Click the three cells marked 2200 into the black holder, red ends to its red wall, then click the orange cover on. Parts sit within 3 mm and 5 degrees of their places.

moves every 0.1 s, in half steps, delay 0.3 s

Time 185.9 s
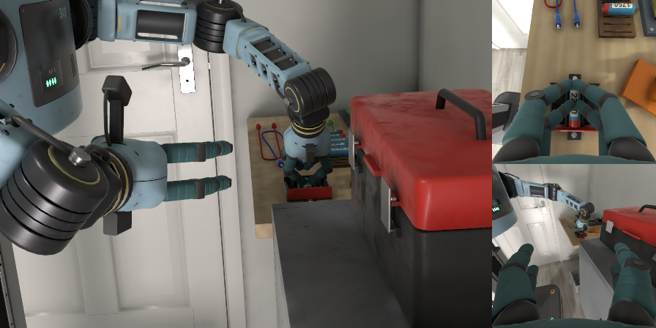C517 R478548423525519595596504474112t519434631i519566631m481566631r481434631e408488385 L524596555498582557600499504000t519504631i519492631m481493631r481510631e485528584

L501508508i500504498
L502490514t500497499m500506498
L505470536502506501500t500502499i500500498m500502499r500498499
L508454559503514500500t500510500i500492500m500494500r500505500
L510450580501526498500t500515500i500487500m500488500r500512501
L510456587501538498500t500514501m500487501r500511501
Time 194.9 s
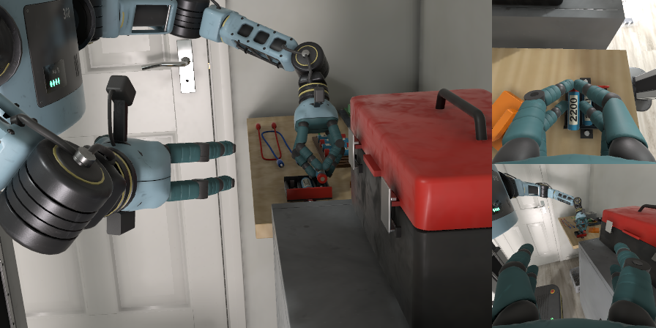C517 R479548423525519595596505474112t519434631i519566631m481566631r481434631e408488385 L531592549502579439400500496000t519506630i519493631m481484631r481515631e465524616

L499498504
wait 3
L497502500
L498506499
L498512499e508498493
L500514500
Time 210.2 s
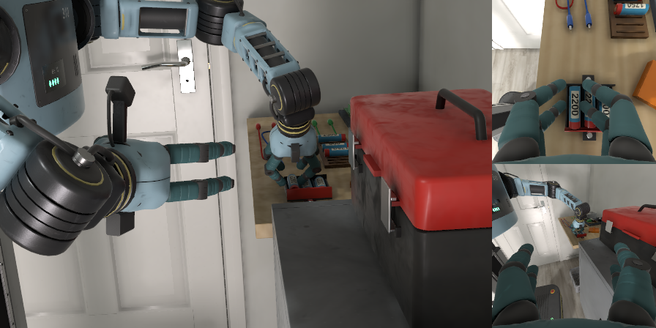C517 R479548422525519595596505474112t519434631i519566631m481566631r481434631e408488385 L518596555497582557600500504022t519519631i519481631m481480631r481517630e485524587

L500480500t500495500i500505500r500501501e502482497
L497486500t500495500i500506500m500505500e502480497
Lt500495500i500505500m500505500e503480492
Lt500495500i500505500m500505500
L498502503t500495500i500506500m500505500
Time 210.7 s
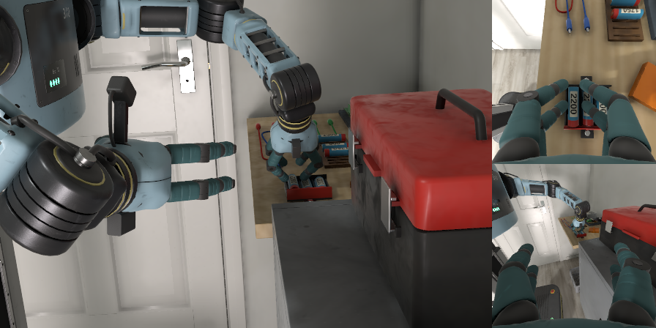C517 R479548422525519595596505474112t519434631i519566631m481566631r481434631e408488385 L518593555498582557600499504013t519514631i519485631m481484631r481520631e485521587

L498510503t500495500i500506500m500505500
L499514502t500495500i500505500m500505500
L499518502m500505500
L499520502t500495498i500508497m500506498r500491498
L499524502r500492498
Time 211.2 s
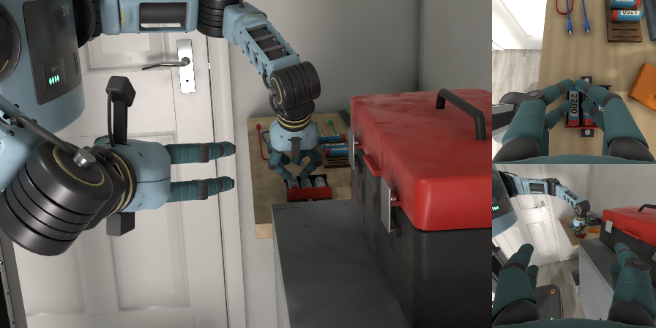C517 R479548422525519595596505474112t519434631i519566631m481566631r481434631e408488385 L518593555498582557600500504000t519507631i519493632m481491631r481520632e485521586

L500524503i500507497
L503524502i500507497
L503526502
Li500506497
Lt500497498
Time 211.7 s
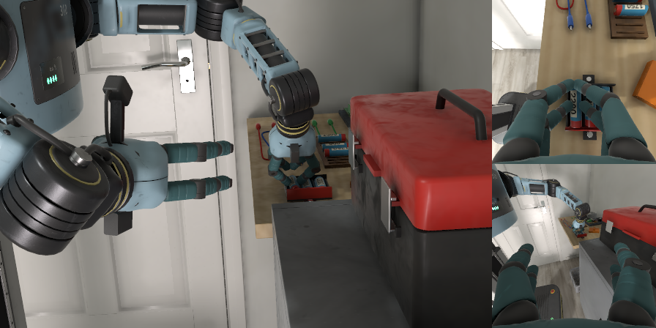C517 R478548422525519595596504474112t519434631i519566631m481566631r481434631e408488384 L517596555498582557600499504000t519506631i519494632m481492631r481516631e485522585

hold
hold
hold
L502522501500502503500t500497499i500505498
hold
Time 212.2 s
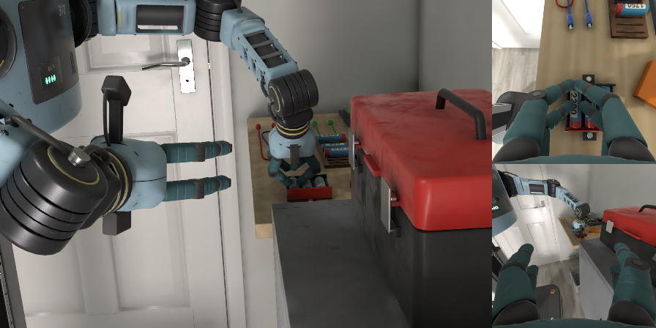C517 R478548423525519595596504474112t519434631i519566631m481566631r481434631e408488384 L517596555499582557600498505000t519506631i519494631m481493630r481516630e485522586

hold
Lt500497499
L502522501
L502524501i500504498
L502526501t500498498
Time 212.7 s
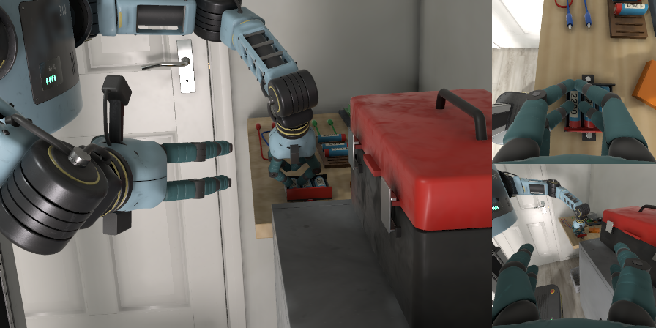C517 R478548423525519595596504474112t519434631i519566631m481566631r481434631e408488384 L518596555499582557600498504000t519507631i519494631m481493630r481515629e485522586

L502528501
L504502501500500500500
Lt500499499i500502498m500503499
Lt500502500i500498499m500501500r500495501
L503504502t500504501i500495500m500499500r500495501
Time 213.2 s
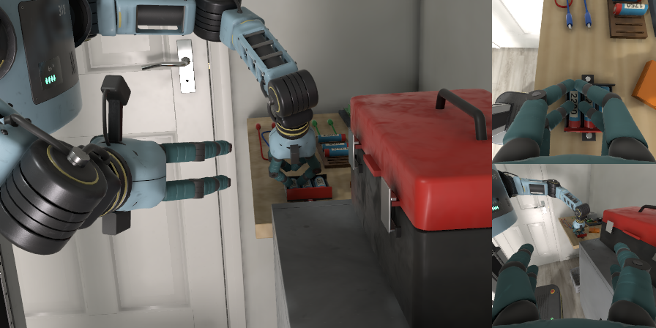C517 R478548422525519595596504474112t519434631i519566631m481566631r481434631e408488384 L518596555499582557600498504000t519507630i519494631m481493630r481515629e485522586

hold
L499504502t500499501i500502501r500502501
L500488503t500497500i500503500
L506466502t500505500i500493500m500495500r500504500
L528440503497506500500t500513500i500486500m500488499r500510500
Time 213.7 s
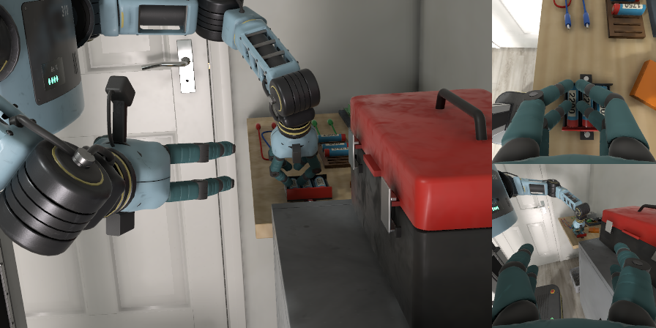C517 R479548422525519595596505474112t519434631i519566631m481566631r481434631e408488385 L519596555499582557600498504004t519511631i519490631m481489631r481511631e485522586

L552426504496514502500m500489500r500508500
L581434506493526502500
L601452506490536503500t500502500i500497500
L615476506489542502500m500499500
L621496508489544502500
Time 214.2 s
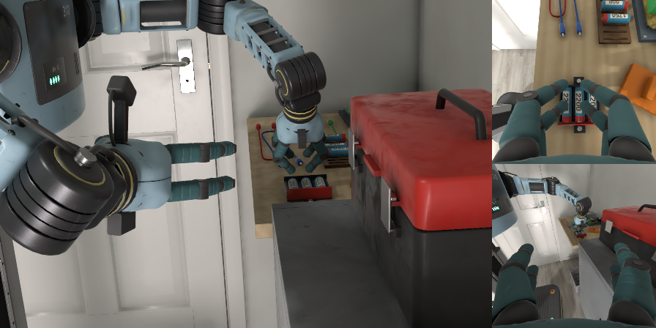C517 R479548422525519595596505474112t519434631i519566631m481566631r481434631e408488385 L525586555501583556600499499023t519520631i519481631m481480631r481520631e485516586

L614514511488546503500
L603526512488546503500
L576530515489540502500
L549528512493532500500
L523518510496520499500
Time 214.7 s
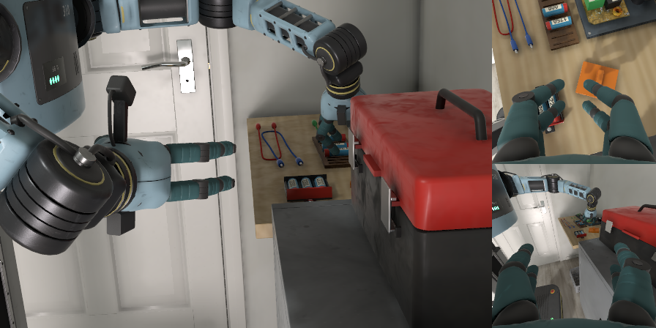C517 R479548422525519595596505474112t519434631i519566631m481566631r481434631e408488385 L550584556514588546595501470026t519521631i519479631m481479631r481521631e487517581

L508510506
hold
hold
hold
hold
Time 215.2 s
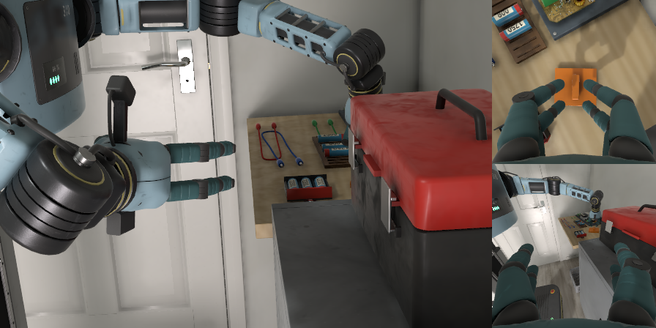C517 R479548423525519595596505474112t519434631i519566631m481566631r481434631e408488385 L558588558520590539588501453026t519521631i519479631m481479631r481521631e487519580

hold
L498500503
hold
L498500503
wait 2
L507516518
L516530532
L521540538
L518538533498500499500
L510528520
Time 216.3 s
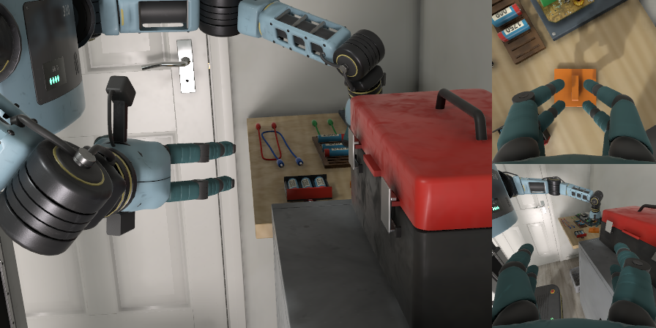C517 R479548422525519595596505474112t519434631i519566631m481566631r481434631e408488385 L559589559520590539588500453026t519521631i519479631m481479631r481521631e487521580

L503520510t500495500i500505500m500505500r500495500
L498510503
L498506503t500494500i500505500m500505500r500495500
Lt500494500i500505500m500505500r500495500
Lt500494500i500505500m500505500r500495500
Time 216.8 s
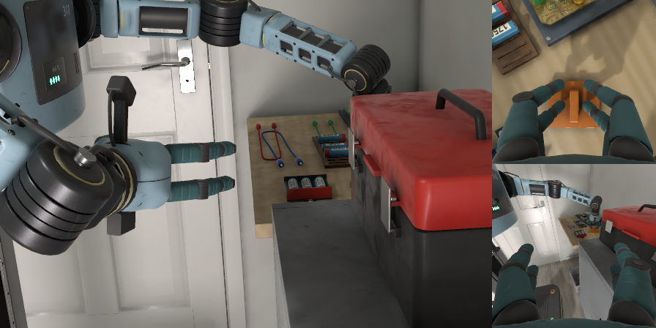C517 R479548423525519595596505474112t519434631i519566631m481566631r481434631e408488385 L562596564520590538588500453022t519519631i519481631m481480631r481520631e487524579

Lt500494500i500505500m500505500r500495500
Lt500494500i500505500m500505500r500495500
Lt500494500i500505500m500501500r500497500
Lt500495500i500505500r500499500
Li500505500
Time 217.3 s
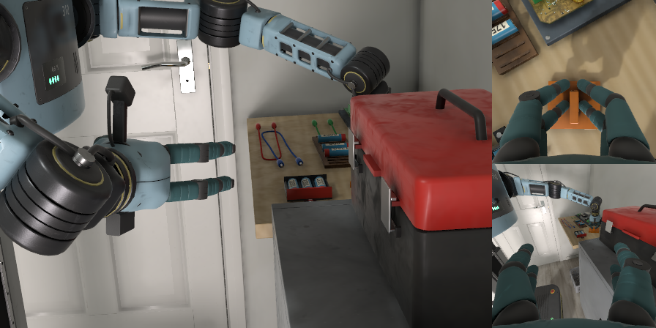C517 R479548422525519595596505474112t519434631i519566631m481566631r481434631e408488385 L562597564521590538588500453006t519510631i519488631m481486631r481514631e487524579

Lt500497499i500504498m500506498r500494498
Lt500488493i500518490m500520490r500480490
Lt500493496i500510495m500513495r500487495
Lt500498498i500504498m500506498r500494498
L497498500t500498499
L494486501500498500500t500498499i500503498
L488470499500492500500t500498499
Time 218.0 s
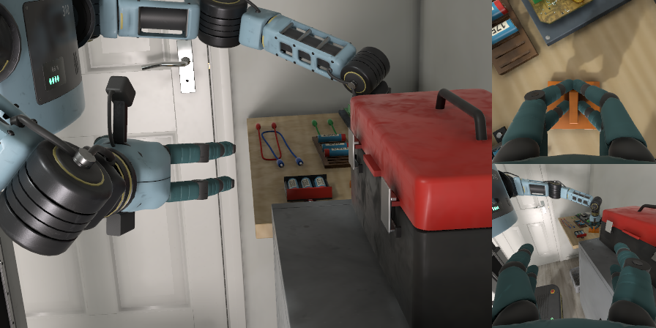C517 R479548422525519595596505474112t519434631i519566631m481566631r481434631e408488385 L562597564521590538588500453000t519505631i519493631m481487631r481512631e487524579

L467444490500482500500
L443424480500474500500
L415428466500466500500i500503499
L396444459502460501500
L383468452500456503500
L379486452500456503500e497486508
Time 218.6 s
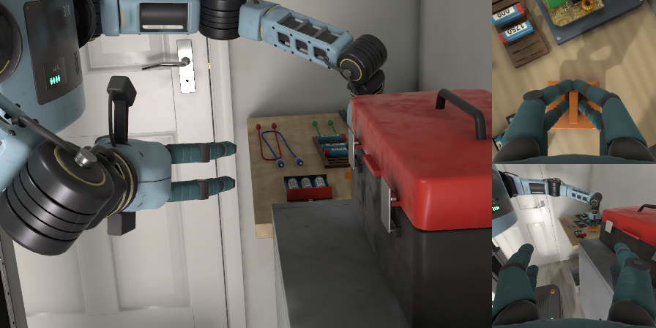C517 R479548422525519595596505474112t519434631i519566631m481566631r481434631e408488385 L556587562517590540593499463000t519505630i519492630m481487631r481513631e486518584

L386508455500458503500e500502503
L400524460500464503500e502510497
L427532470500472503500
L455532484499480502500
L478522493
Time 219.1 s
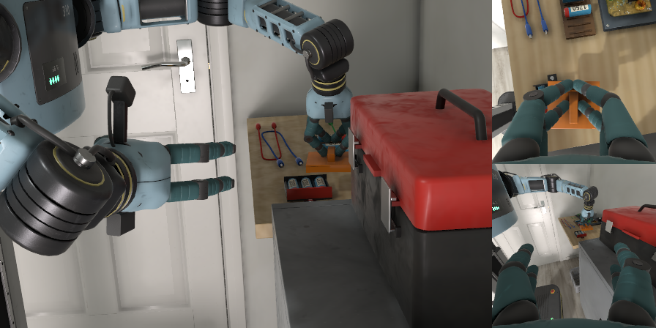C517 R479548422525519595596505474112t519434631i519566631m481566631r481434631e408488385 L532583551504590544600499492000t519505630i519492630m481487631r481513631e485516587

hold
hold
hold
hold
L498500523
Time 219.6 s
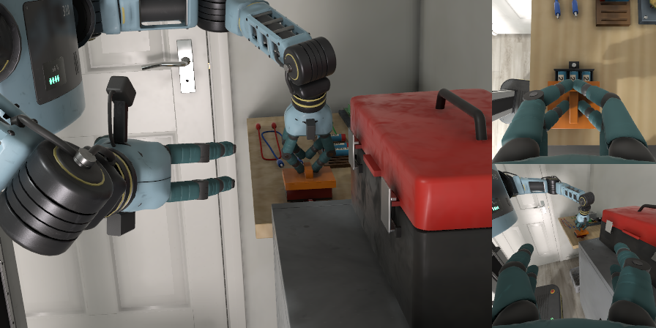C517 R479548423525519595596505474112t519434631i519566631m481566631r481434631e408488385 L525588548499590544600500503000t519505630i519492630m481487631r481513631e485518586

L499504542
L498512549
L498518539
L498520523
L499518512
L499514504
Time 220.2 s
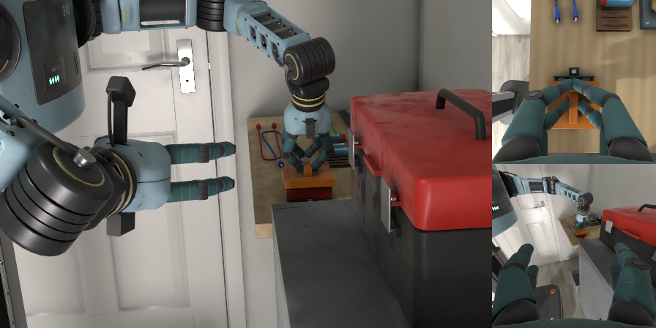C517 R479548423525519595596505474112t519434631i519566631m481566631r481434631e408488385 L525589554499590543600500503000t519505630i519492630m481487631r481513631e484518591

L499510502
hold
hold
hold
L499506502
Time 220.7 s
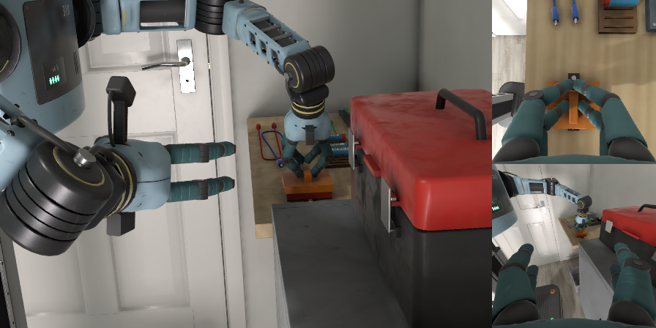C517 R479548422525519595596505474112t519434631i519566631m481566631r481434631e408488385 L525593556498590544600500503000t519505630i519492630m481487631r481513631e483520592

L499512502
L498518503
L498524503
L498530503502500501500
L499532502
L499532502
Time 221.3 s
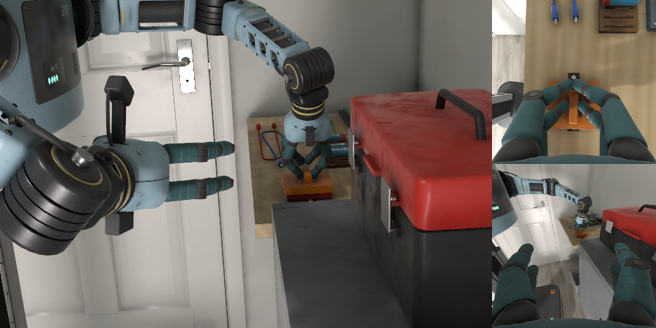C517 R478548422525519595596504474112t519434631i519566631m481566631r481434631e408488385 L525593556499590543600499503000t519505630i519492630m481487631r481513631e483520591

hold
L499524502
L506504502500500500500
R506500502 Lt500501500i500501500m500505500r500495500
L504504501t500504500i500498500m500504500r500496500
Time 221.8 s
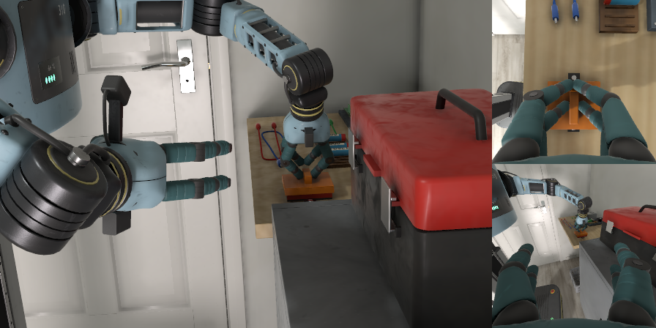C517 R478548423525519595596504474112t519434631i519566631m481566631r481434631e408488384 L525594556499590543600499504000t519505630i519492630m481487630r481513630e484520591

Lt500505500m500505500r500498500
Lm500506499r500498500
L499504502m500508500
L498502503m500508499r500497500
L498500503m500509499
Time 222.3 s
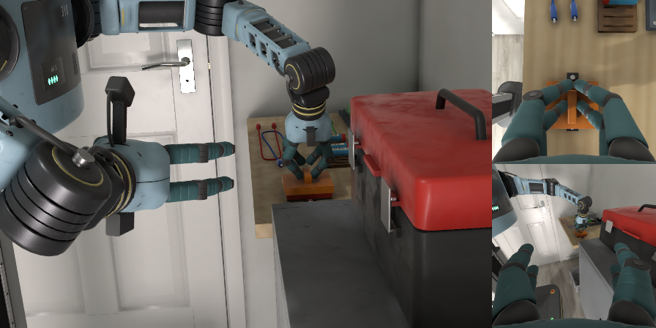C517 R479548422525519595596505474112t519434631i519566631m481566631r481434631e408488384 L525593556499590543600499503002t519509630i519491631m481485632r481512631e484520591

Lm500510498r500496499
L498500503t500499501i500501501m500508498
L499498504t500496500i500504500m500504498r500497498
L499496504t500496500
L499494504t500495500i500505500m500503498r500497499
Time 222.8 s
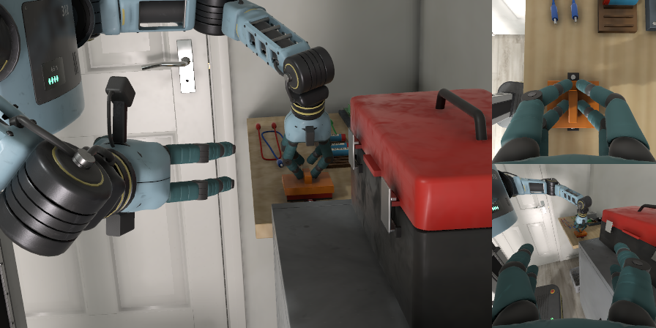C517 R479548422525519595596505474112t519434631i519566631m481566631r481434631e408488385 L525593556499590543600499503004t519510631i519490631m481486633r481512632e483520592

Lt500496498i500506497m500513495r500489496
L498494503t500487493i500520489m500528487r500475488
Li500520487m500528486r500475487
Lt500495497i500510495m500518493r500485493
Lt500501500i500501499m500509497r500493498
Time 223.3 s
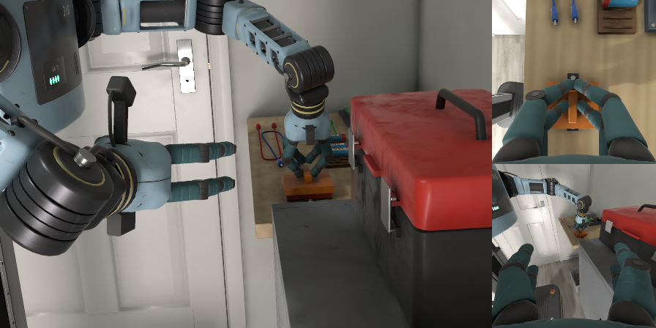C517 R479548422525519595596505474112t519434631i519566631m481566631r481434631e408488385 L525592556499590544600499504000t519506630i519495630m481486632r481511632e483520592

Lt500501500r500493497
Li500500499
Lt500504500i500496500m500505497r500497498
L499494502t500517502i500483502m500492499r500511500
L499482502t500528502i500471502m500479499r500523500
L497466500t500527501i500471501m500477499r500525500
L491444496t500518499i500480499r500519499
L486420489t500508499i500490499
L474408478t500502499i500497499
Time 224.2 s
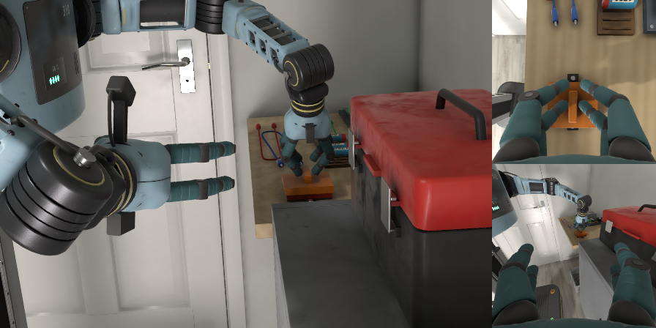C517 R479548423525519595596505474112t519434631i519566631m481566631r481434631e408488385 L525590556499590544600499504034t519527632i519476632m481476632r481524632e483518592

L462408464e501444488
L449424454e504434475
L444442448e505436466
L449464454e504456471
L461480466e504470475
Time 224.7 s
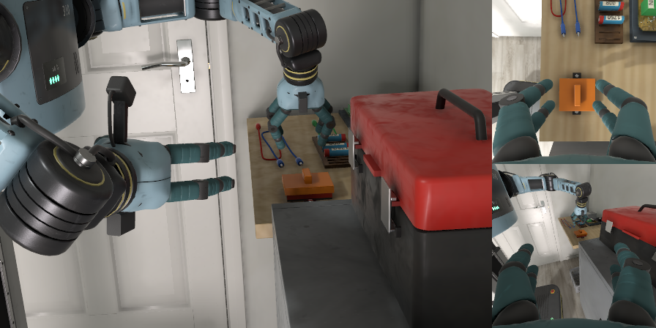C517 R479548423525519595596505474112t519434631i519566631m481566631r481434631e408488385 L520573551500590543600498503060t519538631i519462631m481462631r481538631e483508592

L477492480
L488498493
hold
hold
hold
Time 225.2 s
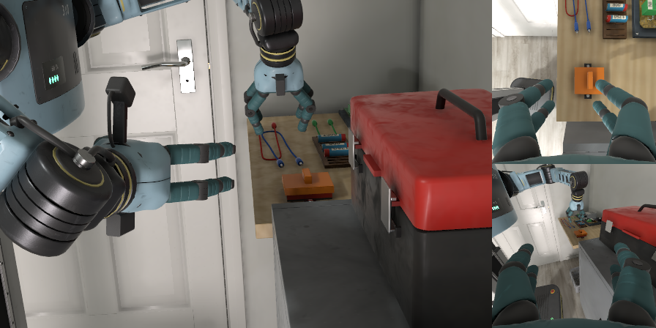C517 R479548422525519595596505474112t519434631i519566631m481566631r481434631e408488385 L512567543500590544600499503060t519538631i519462631m481462631r481538631e483502588

hold
hold
hold
hold
hold
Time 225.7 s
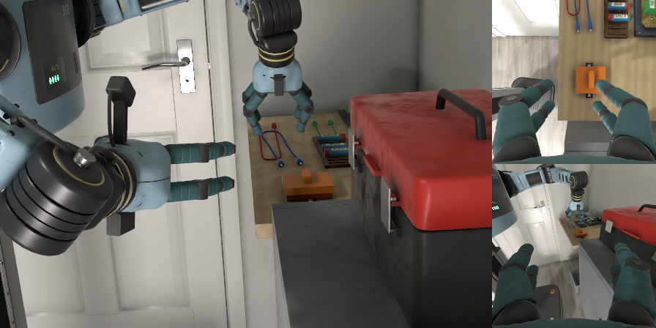C517 R479548422525519595596505474112t519434631i519566631m481566631r481434631e408488385 L512567543499590543600499504060t519538631i519462631m481462631r481538631e483502588

hold
hold
hold
hold
hold
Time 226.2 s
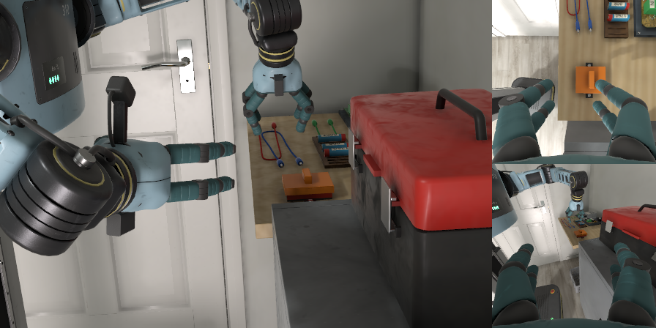C517 R479548422525519595596505474112t519434631i519566631m481566631r481434631e408488385 L512567543499590543600499504060t519538631i519462631m481462631r481538631e483502588

done
